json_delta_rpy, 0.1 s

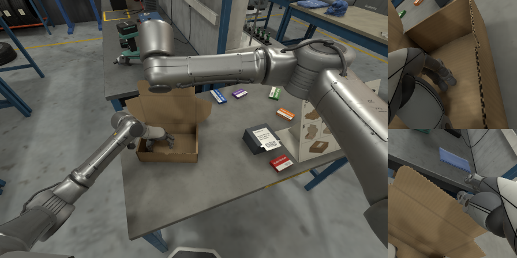R 621 129 329, 0 0 -100, 100 3 0, 40, tips 30 104 102, 29 155 104, 5 165 111, -19 155 106. L 585 188 18, 1 0 -100, -40 92 -1, 73, tips 11 -6 134, 25 -95 135, 6 -95 135, -11 -43 71. Base. Head 3 49. Camera 130 5 697, 65 4 -76, 6 -100 0

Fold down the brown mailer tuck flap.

{"right": {"position": {"x": -1.0, "y": -0.1, "z": -9.5}, "grip": 0.38}}
